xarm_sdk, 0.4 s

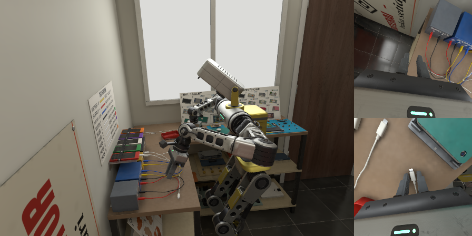R 202 -417 15, -13 -15 -98, -77 64 0, 21. L 447 370 205, 43 6 -90, 14 -99 0, 21. Base. Camera 448 1152 740, -6 -94 -34, -99 8 -6
right.set_servo_cartesian([202.1, -417.2, 14.9, 179.9, -11.4, -129.6])
right.set_gripper_position(159)
left.set_servo_cartesian([446.9, 370.1, 205.3, 179.8, -25.7, 8.2])
left.set_gripper_position(159)
base.move(0.0, 0.0, 0.0)

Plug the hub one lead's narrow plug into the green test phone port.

right.set_servo_cartesian([202.0, -417.0, 20.4, 179.8, -11.4, -129.0])
right.set_gripper_position(0)
left.set_servo_cartesian([446.6, 370.1, 205.4, 179.8, -25.6, 8.2])
